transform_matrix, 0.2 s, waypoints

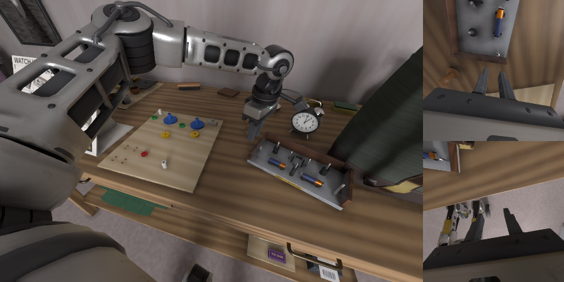R 329 -291 946, 0 0 -100, 16 -99 0, 44. L 507 88 877, 3 4 -100, -96 28 -2, 23. Base. Head 27 41. Camera 115 38 1172, 67 34 -66, 45 -89 0
right matrix: 0.987 0.160 -0.003 0.329 0.160 -0.987 0.001 -0.291 -0.003 -0.001 -1.000 0.946; gripper: 0.044
left matrix: -0.276 -0.961 0.031 0.507 -0.960 0.277 0.041 0.088 -0.048 -0.018 -0.999 0.877; gripper: 0.023
base: 0.000 0.000 0.000
head: 0.471 0.715

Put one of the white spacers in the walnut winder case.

right matrix: 0.987 0.160 -0.003 0.329 0.160 -0.987 0.000 -0.291 -0.003 -0.001 -1.000 0.946
left matrix: -0.324 -0.945 0.045 0.515 -0.942 0.327 0.075 0.143 -0.086 -0.018 -0.996 0.877; gripper: 0.026
head: 0.469 0.715
